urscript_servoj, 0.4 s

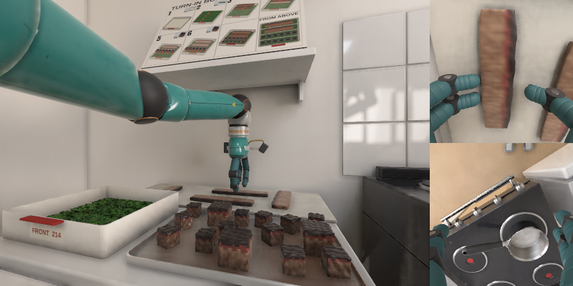R joints 133 76 -61 106 125 -115 -19, 389 -204 1169, 0 0 -100, 0 100 0, 126, tips 0 -75 146, 12 74 147, -12 74 147. L joints 92 63 -52 45 -101 95 -151, 633 454 875, 0 0 -100, -89 -46 0, 49, tips 0 35 132, 12 -31 131, -12 -31 131. Torso joints 405. Base. Head 46 0. Camera 161 65 1006, 70 72 0, 72 -70 0
servoj([2.3282, 1.3330, -1.0602, 1.8432, 2.1892, -2.0115, -0.3361]) # right
rq_move(0) # right
set_thumb([0.000, -0.075, 0.146]) # right
set_index([0.012, 0.074, 0.147]) # right
set_middle([-0.012, 0.074, 0.147]) # right
servoj([1.6071, 1.0984, -0.9028, 0.7902, -1.7547, 1.6591, -2.6347]) # left
rq_move(156) # left
set_thumb([0.000, 0.035, 0.132]) # left
set_index([0.012, -0.031, 0.131]) # left
set_middle([-0.012, -0.031, 0.131]) # left
set_torso([0.405])
set_base([0.000, 0.000, 0.0000])
set_head([0.8008, 0.0004])

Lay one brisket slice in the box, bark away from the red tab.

servoj([1.6428, 1.0594, -0.9169, 0.6905, -1.7708, 1.6532, -2.6891]) # left
rq_move(168) # left
set_thumb([0.000, 0.031, 0.130]) # left
set_index([0.012, -0.029, 0.130]) # left
set_middle([-0.012, -0.030, 0.130]) # left
set_base([0.000, 0.000, 0.0002])
set_head([0.8008, 0.0018])
